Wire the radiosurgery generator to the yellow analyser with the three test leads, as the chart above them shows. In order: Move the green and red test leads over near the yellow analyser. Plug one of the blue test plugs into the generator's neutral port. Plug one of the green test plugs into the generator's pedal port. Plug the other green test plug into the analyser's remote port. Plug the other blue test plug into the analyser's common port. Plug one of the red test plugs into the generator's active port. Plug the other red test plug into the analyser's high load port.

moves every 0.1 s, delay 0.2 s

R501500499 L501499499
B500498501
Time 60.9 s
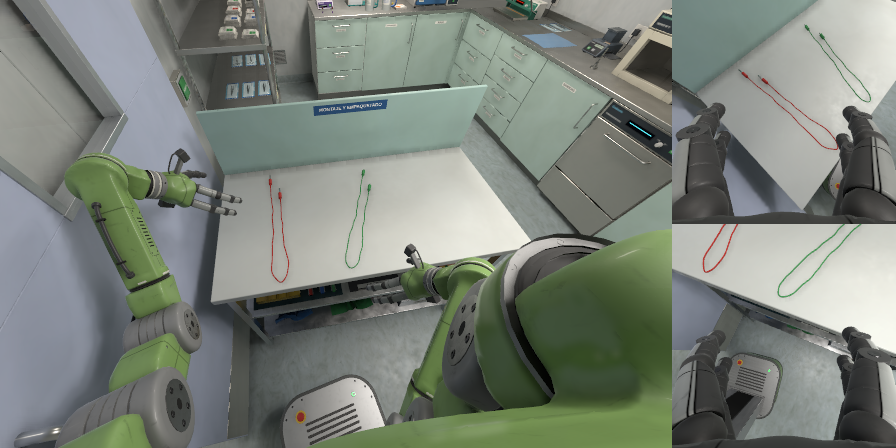C554 R540666323465584541582507556126t518426647i518574647m482574647r482426647e530646235 L419631370540573555579503439126t518574647i518426647m482426647r482574647e423628278 E480553

B499493503
B497485506
B496477510
B495469513
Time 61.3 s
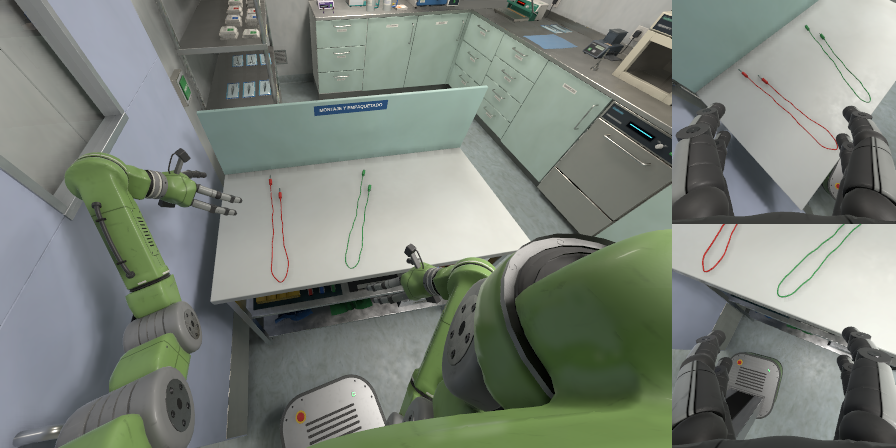C553 R541666323465584541582507556126t518426647i518574647m482574647r482426647e530646235 L420631370540573555579503439126t518574647i518426647m482426647r482574647e424628278 E480553

R505500500 B495462516
B494456518
B493451521
B492446523
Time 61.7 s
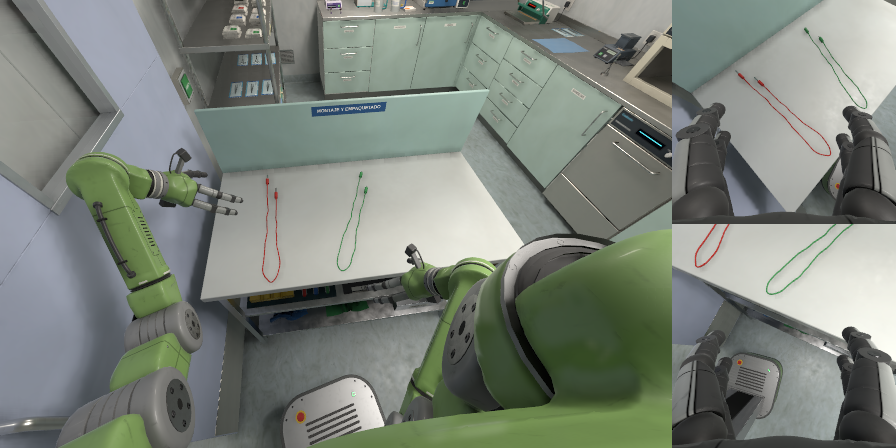C553 R541666323465584541582507556126t518426647i518574647m482574647r482426647e528646235 L420631370540573555579503439126t518574647i518426647m482426647r482574647e422628279 E480553

B492442525
B491439526
B491437527
B491435528
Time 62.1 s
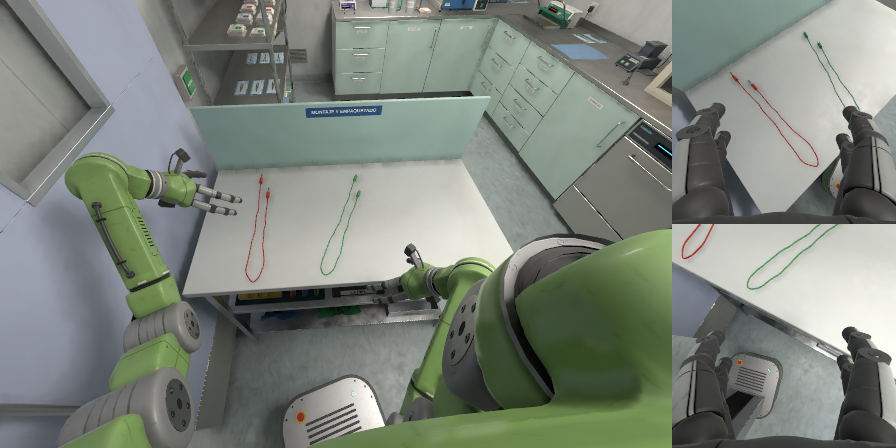C553 R540666323465584541582507556126t518426647i518574647m482574647r482426647e530646235 L420631370540573555579503439126t518574647i518426647m482426647r482574647e424628278 E480553

B491434528
B491434528
B491435527
B491437526
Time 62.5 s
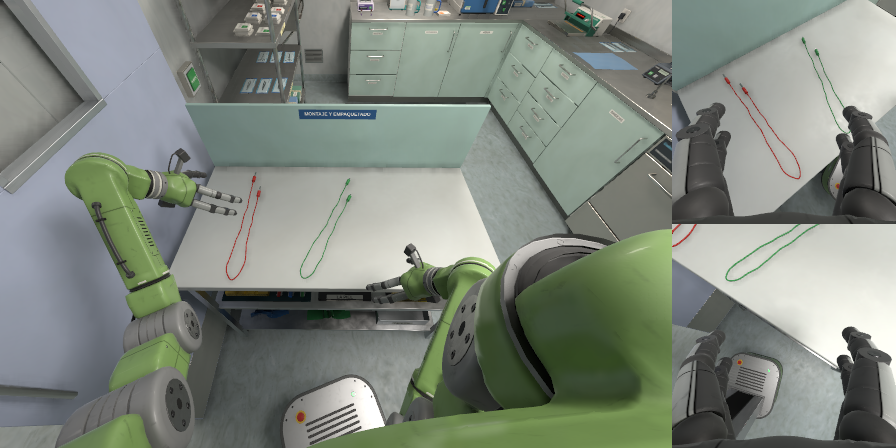C553 R540666323465584541582507556126t518426647i518574647m482574647r482426647e526646234 L419631370540573555579503439126t518574647i518426647m482426647r482574647e420628279 E480553

B491441525
B492445524
B493449522
B493454519
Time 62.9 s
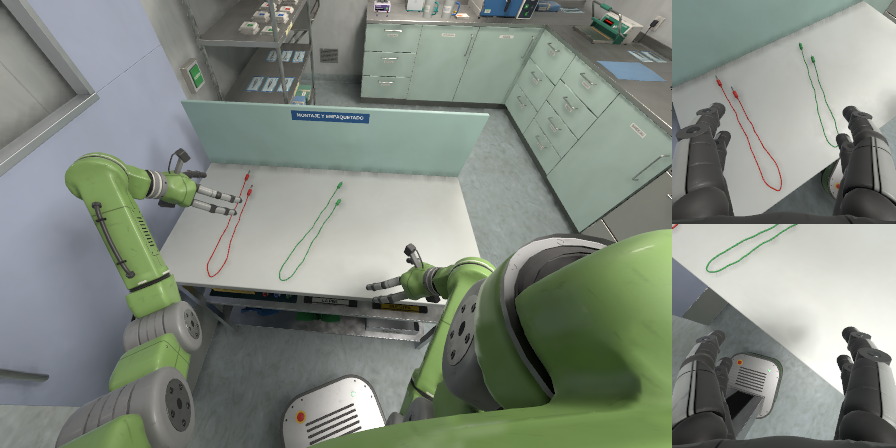C554 R539667323464584541582507556126t518426647i518574647m482574647r482426647e526646234 L419631370540573555579503439126t518574647i518426647m482426647r482574647e420628278 E480553

B494461517
B495467514
B496474511
B497482508
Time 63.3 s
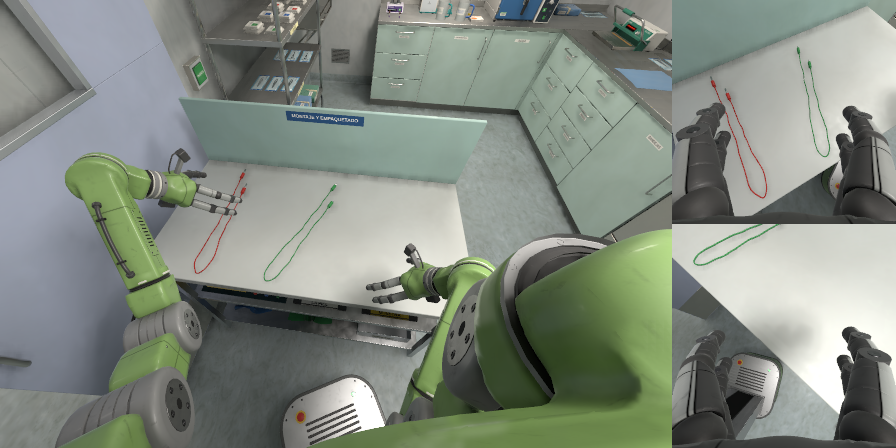C554 R539667323464584541582507556126t518426647i518574647m482574647r482426647e527646234 L419631370540573555579503439126t518574647i518426647m482426647r482574647e420628278 E480553

B498489505
hold
hold
hold
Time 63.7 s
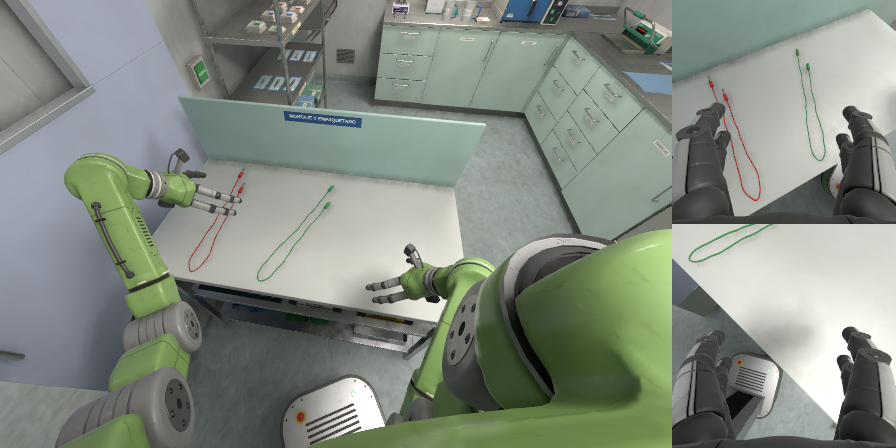C554 R539667323464584541582507556126t518426647i518574647m482574647r482426647e528646234 L419631370540573555579503439126t518574647i518426647m482426647r482574647e421628278 E480553

hold
hold
hold
E504500
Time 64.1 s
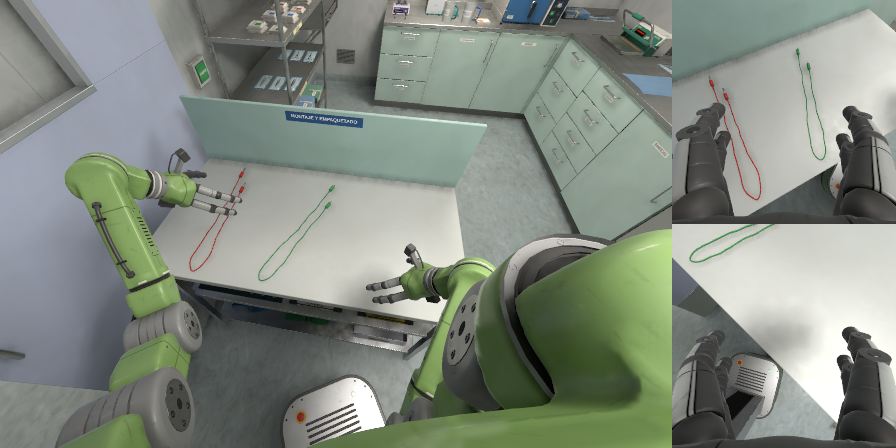C554 R540666323465584541582507556126t518426647i518574647m482574647r482426647e530646235 L420631370540573555579503439126t518574647i518426647m482426647r482574647e424628278 E480553

E523499
E550497
E571496
E572495
